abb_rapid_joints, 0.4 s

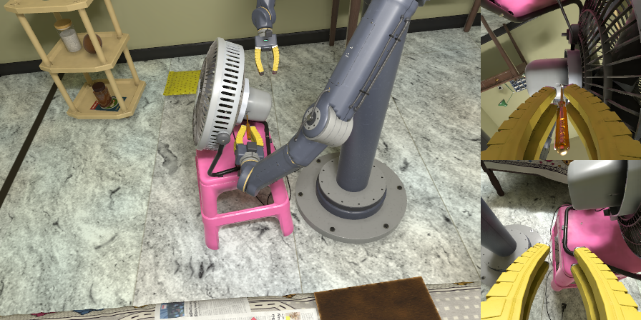R joints 57 51 -123 95 -11 20 -143, 370 -202 658, 0 77 -64, 100 0 0, 35. L joints 32 29 -81 44 -33 87 -4, 470 138 658, 3 -100 -2, 96 2 28, 9. Camera 424 1111 1589, 6 -67 -74, -100 2 -10
T_ROB_R: MoveAbsJ [56.9,50.5,-123.3,94.5,-11.4,19.9,-143.4], vmax, fine, tool0;
T_ROB_R: g_MoveTo 34.6;
T_ROB_L: MoveAbsJ [31.6,29.4,-80.8,44.1,-33.3,87.5,-3.6], vmax, fine, tool0;
T_ROB_L: g_MoveTo 9.5;

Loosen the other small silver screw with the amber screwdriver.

T_ROB_R: g_MoveTo 33.8;
T_ROB_L: MoveAbsJ [32.5,30.3,-83.7,45.9,-30.8,85.7,12.9], vmax, fine, tool0;
T_ROB_L: g_MoveTo 0.0;
